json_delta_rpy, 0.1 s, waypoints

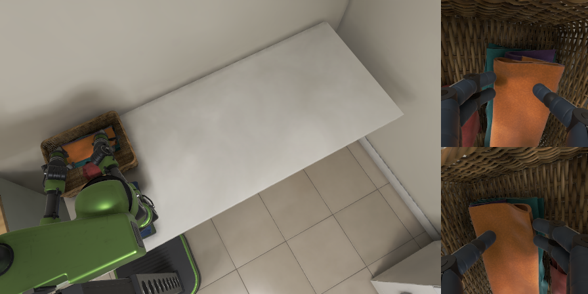R 618 -127 91, 37 -2 -93, -93 5 -37, 46, tips 0 -32 145, 12 31 147, -12 31 147. L 621 88 86, 37 1 -93, 93 2 37, 46, tips 0 32 145, 12 -31 147, -12 -31 146. Base. Camera -186 -446 1560, 34 -12 -93, -41 -91 -3

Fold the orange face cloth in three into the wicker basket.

{"right": {"position": {"x": -2.8, "y": 0.3, "z": 10.7}, "rotation": {"roll": 0.0, "pitch": -0.2, "yaw": 0.1}, "thumb": {"thumb_x": 0.0, "thumb_y": 0.1, "thumb_z": -0.1}, "index": {"index_x": 0.0, "index_y": 0.1, "index_z": 0.0}, "middle": {"middle_x": 0.0, "middle_y": -0.6, "middle_z": -0.1}}, "left": {"position": {"x": -2.8, "y": 0.3, "z": 11.4}, "grip": 0.37, "thumb": {"thumb_x": 0.0, "thumb_y": 0.4, "thumb_z": 0.0}, "index": {"index_x": 0.0, "index_y": -0.6, "index_z": -0.5}, "middle": {"middle_x": 0.0, "middle_y": -0.3, "middle_z": 0.0}}, "base": {"forward": 0.1, "left": 0.1, "turn_left": 0.0}}
